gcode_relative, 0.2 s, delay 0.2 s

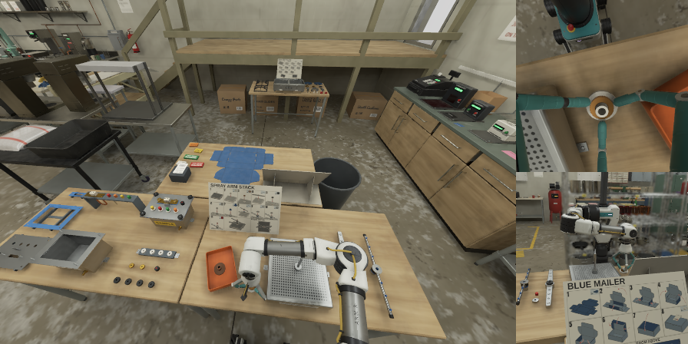R 398 67 -5, 0 0 -100, 66 75 0, 44, tips 0 -28 168, 24 14 168, -24 15 168. Base. Camera 172 6 981, 72 9 -69, 13 -99 0

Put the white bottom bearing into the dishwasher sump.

G91 G1 X0.0 Y0.0 Z0.0 A0.0 B0.0 C0.0 S29.8
M100 (thumb) 0.0 3.0 0.0
M100 (index) -2.9 -0.7 -0.1
M100 (middle) 2.9 -0.7 -0.1
